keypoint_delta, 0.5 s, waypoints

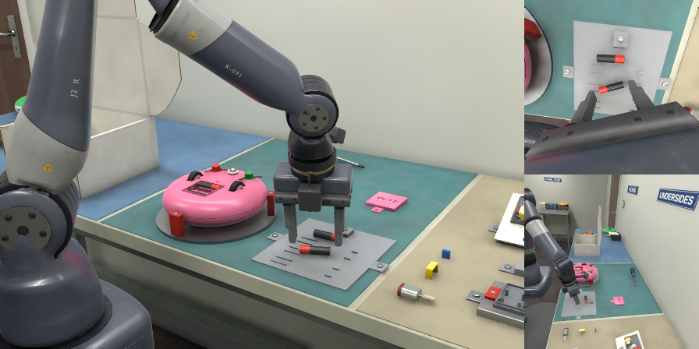R 64 425 820, 4 98 18, 98 1 -22, 61. Base. Camera 464, -2 36 93, 100 5 0

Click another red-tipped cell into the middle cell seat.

R498517503502501501501500500 B500500500
